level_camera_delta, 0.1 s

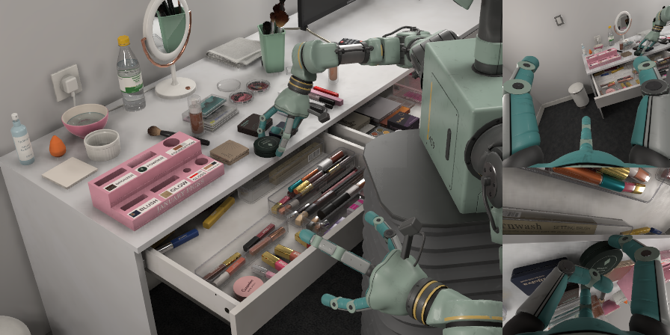R 9 946 1536, -38 90 -21, -79 -43 -44, 65, tips 0 29 103, 41 22 148, -41 22 148. L 85 695 810, -66 7 75, 72 -22 66, 142, tips 0 82 147, 71 -41 147, -71 -41 147. Base. Camera 953, -4 55 83, 100 6 0

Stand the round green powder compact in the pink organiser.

R500497500500500500485i490498499m510498499 L500500500500500500500 B500500500
